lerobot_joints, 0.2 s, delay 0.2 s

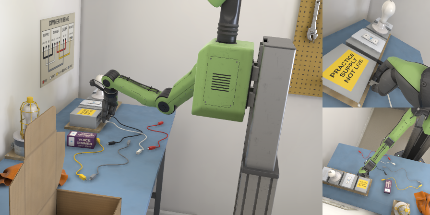R joints 35 25 68 -94 76, 586 -419 44, 9 26 -96, 7 -97 -25, 6, tips 14 35 124, 22 56 126, 6 56 125, -10 43 55. Torso joints 703. Base. Camera -22 1340 701, 18 -94 -30, -97 -22 9
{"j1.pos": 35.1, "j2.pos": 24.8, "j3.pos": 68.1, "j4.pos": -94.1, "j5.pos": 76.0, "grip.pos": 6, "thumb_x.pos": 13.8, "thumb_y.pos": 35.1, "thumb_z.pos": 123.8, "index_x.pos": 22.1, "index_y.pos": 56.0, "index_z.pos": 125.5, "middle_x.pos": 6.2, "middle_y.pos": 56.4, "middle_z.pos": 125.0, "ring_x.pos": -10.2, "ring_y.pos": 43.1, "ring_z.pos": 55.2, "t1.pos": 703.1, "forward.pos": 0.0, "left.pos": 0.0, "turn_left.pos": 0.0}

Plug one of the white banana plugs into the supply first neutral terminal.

{"j1.pos": 37.0, "j2.pos": 24.2, "j3.pos": 65.2, "j4.pos": -93.0, "j5.pos": 75.7, "grip.pos": 0, "thumb_x.pos": 17.6, "thumb_y.pos": 60.6, "thumb_z.pos": 113.2, "index_x.pos": 20.4, "index_y.pos": 42.4, "index_z.pos": 119.7, "middle_x.pos": 5.4, "middle_y.pos": 44.5, "middle_z.pos": 119.1, "ring_x.pos": -10.2, "ring_y.pos": 43.2, "ring_z.pos": 55.2, "t1.pos": 703.0, "forward.pos": 0.0, "left.pos": 0.0, "turn_left.pos": 0.0}
